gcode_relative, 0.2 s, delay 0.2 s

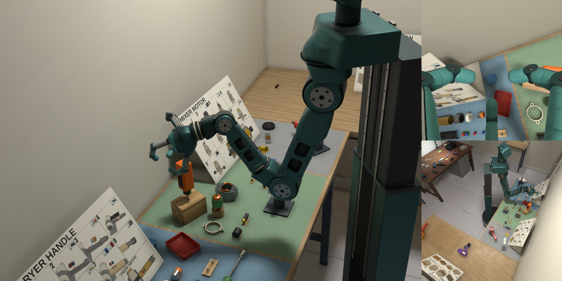R 533 -177 284, 60 -24 -76, -80 -19 -57, 51, tips 0 -34 138, 29 17 139, -29 17 138. Base. Camera 515 1129 1134, -9 -85 -52, -99 15 -8

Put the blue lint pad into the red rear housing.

G91 G1 X0.5 Y0.9 Z-0.5 A0.0 B0.0 C0.0 S51.6
M100 (base) 5.7 0.0 -1.0
